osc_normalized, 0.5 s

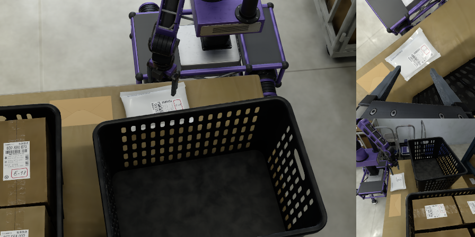R 237 378 178, 0 0 -100, -77 64 0, 80. Camera 395 1400 1868, -10 -46 -88, -99 13 5

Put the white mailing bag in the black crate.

[0.174, -0.090, -0.151, 0.000, 0.003, 0.568, -1.00]
